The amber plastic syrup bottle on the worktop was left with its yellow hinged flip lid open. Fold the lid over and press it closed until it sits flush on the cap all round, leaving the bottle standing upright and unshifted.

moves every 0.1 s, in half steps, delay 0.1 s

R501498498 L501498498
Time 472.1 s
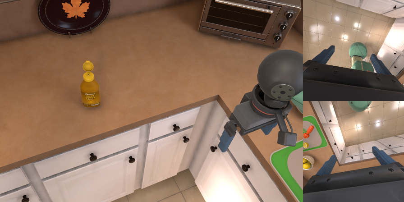C552 R564652341500600500409500459110e675638296 L442665284500600500591500541110e405638167

R492498507497504501500e484506521
R475500520494512503500e472514541
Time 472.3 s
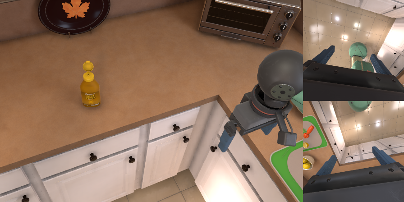C552 R564652341500600500409500459110e675638296 L442665284500600500591500541110e405638167

R456504537489520507500e456514549
R442508550485526510500e443504544
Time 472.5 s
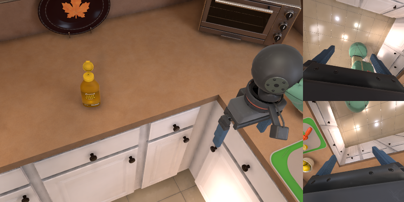C552 R560652344498600496407497464110e672639300 L442665284500600500591500541110e405638167

R434508555484530512500e436498540
R432508558484532512500e432498539
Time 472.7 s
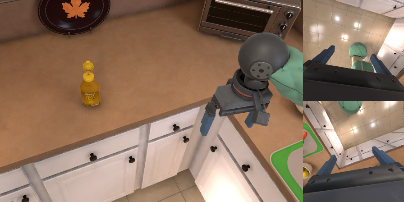C552 R553654350494599491404492475110e667640304 L442665285500600500591500541110e405638167

R433508556484530512500e431502541
R433508556484530512500e432510547
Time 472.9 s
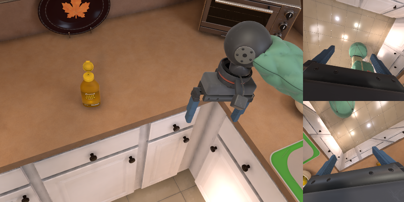C552 R546655357488598485402487487110e660639307 L442665284500600500591500541110e405638167

R431508560484532512500e433530561
R431510560483532513500
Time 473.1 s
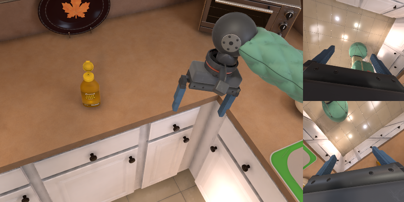C552 R538656363483597481402482500110e654640311 L442665284500600500591500541110e405638167

R433514561483530513500
R434510559484530512500e433540556
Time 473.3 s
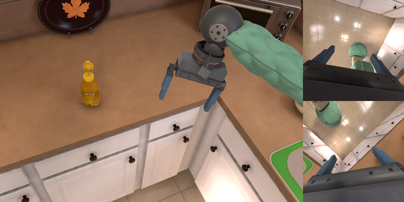C552 R530657370476594477403478513110e647643317 L442665285500600500591500541110e405638167

R433510556484530512500 L503496495
R433514556484530512500e434548555
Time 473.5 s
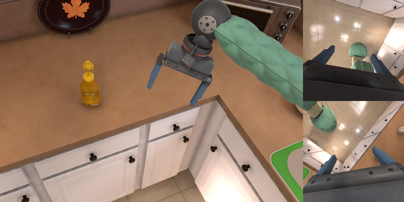C552 R522659377469591474406476526110e641647322 L442665284500600500591500541110e405638167

R435514557484532512500e435564562
R435516562483532513500e432570563
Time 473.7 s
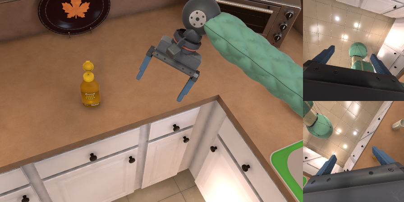C552 R515660383463589472411474538110e635651327 L442665284500600500591500541110e405638166

R434518564483532513500e431570557
R434518559484530512500e430568550
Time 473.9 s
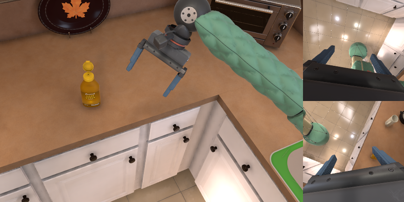C552 R507662391455585471418473550110e628658333 L442665284500600500591500541110e405638166

R437520558484530512500e428562542
R436522560483532513500e425558538
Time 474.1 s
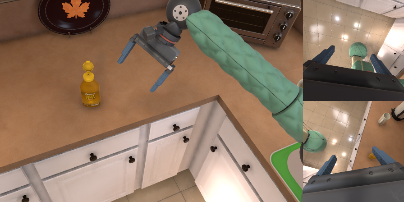C552 R499665397449581471425474561110e622664338 L442665284500600500591500541110e405638166

R437524558484532512500e427558532
R436526560484532512500e424550524
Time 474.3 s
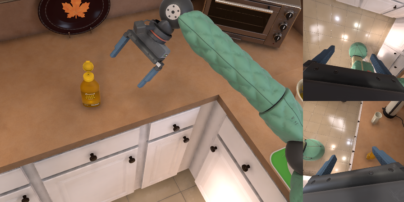C552 R492667404442577473434475571110e616670342 L442665284500600500591500541110e405638166

R438528561483532513500e428540517
R440530558483530513500e427548519
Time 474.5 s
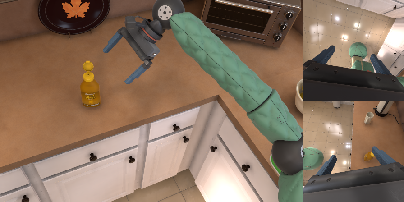C552 R484671411436572475444478580110e609675344 L442665284500600500591500541110e405638166

R441534559484530512500e426556518
R441540559484532512500
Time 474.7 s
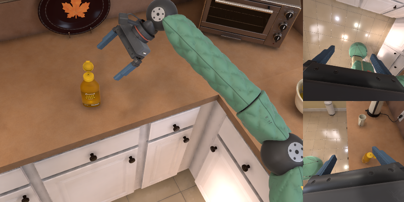C552 R477675417430568478455481587110e603679345 L442665284500600500591500541110e405638166

R443542555484532512500
R447546553484532512500
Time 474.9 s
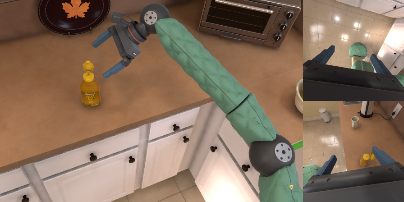C552 R471679424425564482466486593110e597684347 L442665284500600500591500541110e405638166

R451554550484532512500
R455558546486532513500
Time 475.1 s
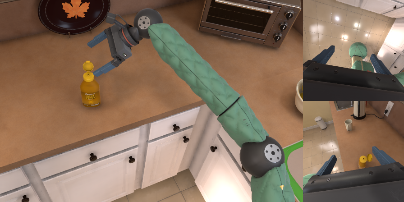C552 R464685430421560487477491597110e592688348 L442665284500600500591500541110e405638166

R465554538487528511500
R476544526491522508500e469532506
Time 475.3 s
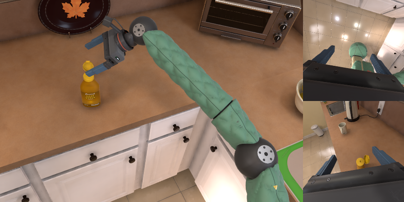C552 R459692435417556493489496599110e590693349 L442665284500600500591500541110e405638166

R488524514494514506500
hold
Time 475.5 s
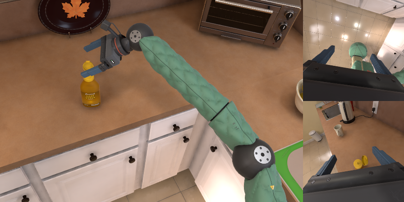C552 R457697438416554497496500600110e589695350 L442665284500600500591500541110e405638166

R504498498
hold
